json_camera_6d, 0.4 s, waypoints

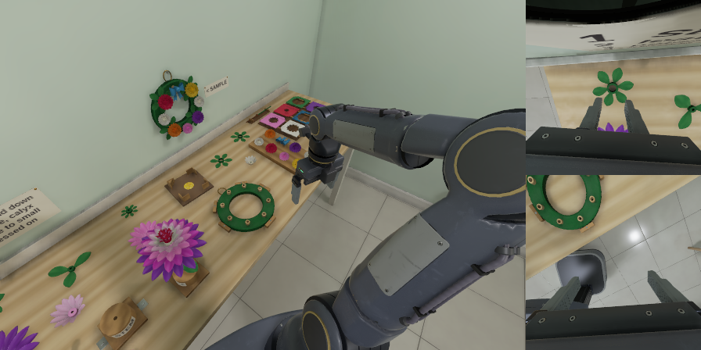R 141 45 650, 0 70 71, 88 -33 33, 110. L -764 310 577, 1 70 71, 73 -49 48, 36. Base. Camera 722, 0 -70 -72
{"right": {"position": [0.141, 0.045, 0.650], "rotation": [-0.467, -0.632, 0.618, 0.884, -0.333, 0.328], "gripper": 0.110}, "left": {"position": [-0.764, 0.310, 0.577], "rotation": [-0.685, -0.517, 0.513, 0.728, -0.492, 0.477], "gripper": 0.036}, "base": [0.000, 0.000, 0.000]}

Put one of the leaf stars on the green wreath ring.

{"right": {"position": [0.141, 0.045, 0.650], "rotation": [-0.467, -0.631, 0.619, 0.884, -0.334, 0.327], "gripper": 0.110}, "left": {"position": [-0.768, 0.330, 0.598], "rotation": [-0.685, -0.521, 0.510, 0.729, -0.490, 0.478], "gripper": 0.036}, "base": [0.000, 0.000, 0.000]}
